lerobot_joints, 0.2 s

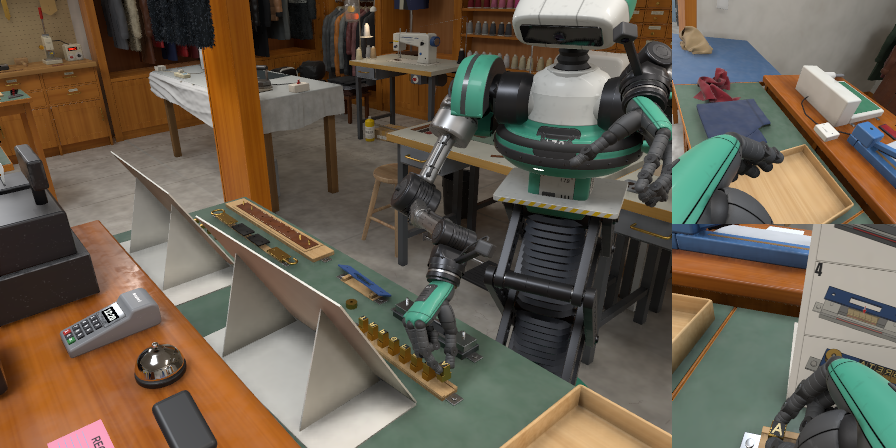R joints 43 15 -43 83 9 -66 82, 638 -44 895, 25 43 -87, 87 -50 0, 1, tips 15 36 124, 16 60 125, 7 44 71, -10 40 63, -21 39 56. L joints 87 53 -57 126 -136 96 -49, 528 148 1225, 62 -47 -63, -58 -81 4, 96, tips 15 12 123, 21 -106 124, 4 -106 125, -13 -107 122, -28 -104 102. Torso joints 292. Camera 1339 214 1499, -76 -50 -42, -53 85 -5
{"right_j1.pos": 43.5, "right_j2.pos": 15.3, "right_j3.pos": -42.6, "right_j4.pos": 83.2, "right_j5.pos": 8.8, "right_j6.pos": -66.0, "right_j7.pos": 82.1, "right_grip.pos": 1, "right_thumb_x.pos": 15.0, "right_thumb_y.pos": 35.9, "right_thumb_z.pos": 124.2, "right_index_x.pos": 15.9, "right_index_y.pos": 60.0, "right_index_z.pos": 125.0, "right_middle_x.pos": 6.6, "right_middle_y.pos": 43.7, "right_middle_z.pos": 70.7, "right_ring_x.pos": -9.6, "right_ring_y.pos": 40.1, "right_ring_z.pos": 62.5, "right_little_x.pos": -20.8, "right_little_y.pos": 39.5, "right_little_z.pos": 56.3, "left_j1.pos": 86.6, "left_j2.pos": 52.7, "left_j3.pos": -57.5, "left_j4.pos": 125.5, "left_j5.pos": -135.7, "left_j6.pos": 95.7, "left_j7.pos": -48.9, "left_grip.pos": 100, "left_thumb_x.pos": 15.0, "left_thumb_y.pos": 12.0, "left_thumb_z.pos": 123.1, "left_index_x.pos": 21.1, "left_index_y.pos": -105.6, "left_index_z.pos": 124.2, "left_middle_x.pos": 4.0, "left_middle_y.pos": -106.2, "left_middle_z.pos": 125.3, "left_ring_x.pos": -12.6, "left_ring_y.pos": -106.9, "left_ring_z.pos": 121.5, "left_little_x.pos": -28.1, "left_little_y.pos": -104.4, "left_little_z.pos": 102.2, "t1.pos": 292.1}

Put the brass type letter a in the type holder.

{"right_j1.pos": 40.1, "right_j2.pos": 20.1, "right_j3.pos": -42.5, "right_j4.pos": 94.2, "right_j5.pos": 10.4, "right_j6.pos": -70.6, "right_j7.pos": 82.7, "right_grip.pos": 0, "right_thumb_x.pos": 16.0, "right_thumb_y.pos": 46.6, "right_thumb_z.pos": 120.9, "right_index_x.pos": 17.4, "right_index_y.pos": 50.0, "right_index_z.pos": 121.5, "right_middle_x.pos": 6.6, "right_middle_y.pos": 43.6, "right_middle_z.pos": 68.3, "right_ring_x.pos": -9.6, "right_ring_y.pos": 40.1, "right_ring_z.pos": 60.3, "right_little_x.pos": -20.3, "right_little_y.pos": 39.5, "right_little_z.pos": 54.3, "left_j1.pos": 86.6, "left_j2.pos": 52.7, "left_j3.pos": -57.6, "left_j4.pos": 125.6, "left_j5.pos": -135.7, "left_j6.pos": 95.8, "left_j7.pos": -48.8, "left_grip.pos": 100, "left_thumb_x.pos": 15.0, "left_thumb_y.pos": 11.9, "left_thumb_z.pos": 123.1, "left_index_x.pos": 21.1, "left_index_y.pos": -105.6, "left_index_z.pos": 124.2, "left_middle_x.pos": 3.9, "left_middle_y.pos": -106.2, "left_middle_z.pos": 125.3, "left_ring_x.pos": -12.6, "left_ring_y.pos": -106.9, "left_ring_z.pos": 121.5, "left_little_x.pos": -28.2, "left_little_y.pos": -104.4, "left_little_z.pos": 102.2, "t1.pos": 292.6}
